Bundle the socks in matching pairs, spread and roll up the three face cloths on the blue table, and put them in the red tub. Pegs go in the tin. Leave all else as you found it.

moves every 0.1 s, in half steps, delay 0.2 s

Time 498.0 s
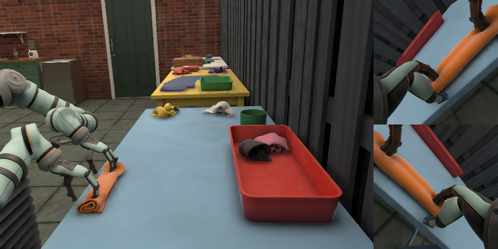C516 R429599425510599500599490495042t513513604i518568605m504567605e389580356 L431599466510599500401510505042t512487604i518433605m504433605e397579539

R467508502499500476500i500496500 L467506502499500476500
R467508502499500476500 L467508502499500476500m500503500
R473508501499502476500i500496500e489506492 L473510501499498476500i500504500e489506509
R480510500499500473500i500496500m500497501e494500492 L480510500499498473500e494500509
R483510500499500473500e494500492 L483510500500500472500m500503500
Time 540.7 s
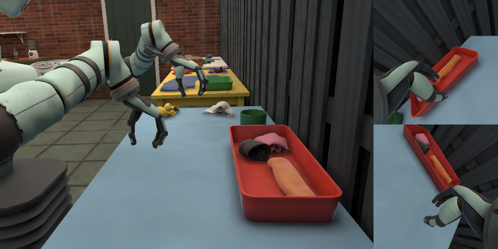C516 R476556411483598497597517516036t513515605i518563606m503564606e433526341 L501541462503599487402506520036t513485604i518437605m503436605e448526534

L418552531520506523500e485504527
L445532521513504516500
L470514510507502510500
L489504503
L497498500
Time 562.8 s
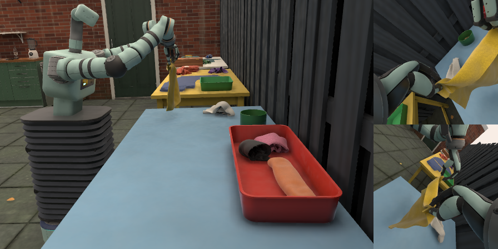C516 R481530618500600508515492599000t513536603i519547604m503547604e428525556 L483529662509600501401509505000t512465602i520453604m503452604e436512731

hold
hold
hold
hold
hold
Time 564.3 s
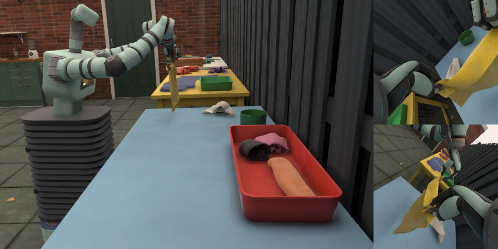C516 R481530618500600508515492599000t513536603i519547604m503547604e428525556 L483529662509600501401509505000t512465602i520453604m503452604e436512731

hold
hold
hold
hold
hold
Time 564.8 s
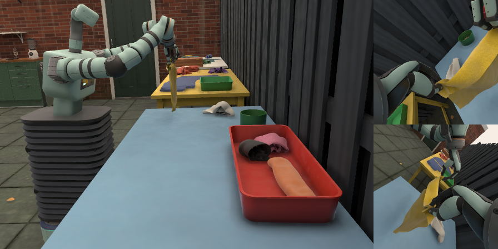C516 R481530618500600508515492599000t513536603i519547604m503547604e428525556 L483529662509600501401509505000t512465602i520453604m503452604e436512731

hold
hold
hold
hold
hold
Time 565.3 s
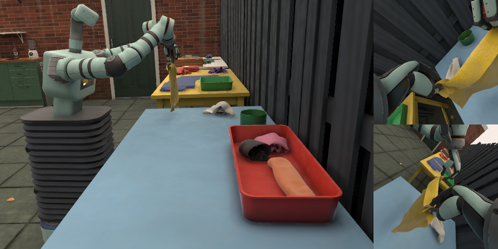C516 R481530618500600508515492599000t513536603i519547604m503547604e428525556 L483529662509600501401509505000t512465602i520453604m503452604e436512731

hold
hold
hold
hold
hold
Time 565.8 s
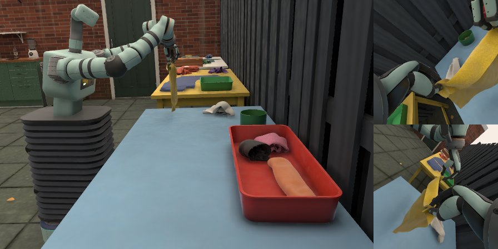C516 R481530618500600508515492599000t513536603i519547604m503547604e428525556 L483529662509600501401509505000t512465602i520453604m503452604e436512731

hold
hold
hold
hold
hold
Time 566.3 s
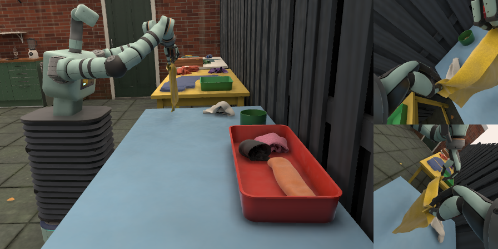C516 R481530618500600508515492599000t513536603i519547604m503547604e428525556 L483529662509600501401509505000t512465602i520453604m503452604e436512731

hold
hold
hold
hold
hold
hold
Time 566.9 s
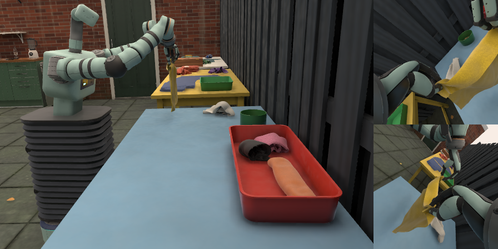C516 R481530618500600508515492599000t513536603i519547604m503547604e428525556 L483529662509600501401509505000t512465602i520453604m503452604e436512731

hold
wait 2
B500498500
B500494500
B499488501
B499481501
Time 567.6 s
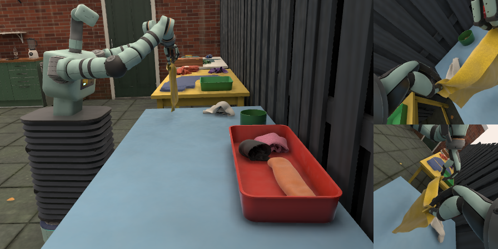C516 R481530618500600508515492599000t513536603i519547604m503547604e428525556 L483529662509600500401509505000t512465602i520453604m503452604e436512731

R494498492501500499500 L494496492500500500500 B499475501
B499470501
B499465501
R499496499 B499460501
B498455501
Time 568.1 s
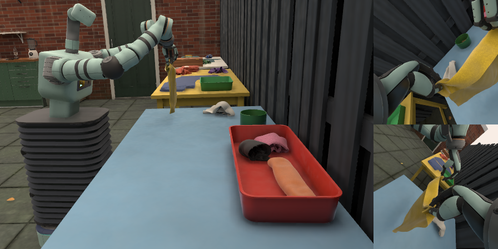C516 R479530607501600509515491599000t513536603i519547604m503547604e427526545 L481529651509600500400509505000t512465602i520453604m503452604e434512720

B498450502
B498446502
B498443502
B498439502
B498436502
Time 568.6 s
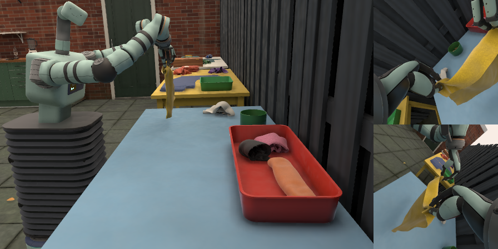C516 R477530582501600509514491599000t513536603i519547604m503547604e425526520 L478529626509600500400509504000t512465602i520453604m503452604e431512695

B497433501
B497429500
B498428502
B499430504
B498430503
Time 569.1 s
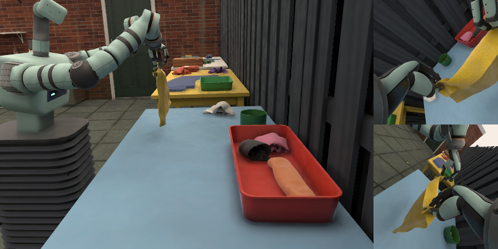C516 R471528545502600509513491599000t513536603i519547604m503547604e422525486 L472528589510600501401509504000t512465602i520453604m503452604e427513660

B497428502
B497428502
B497429503
B497431503
B498433502
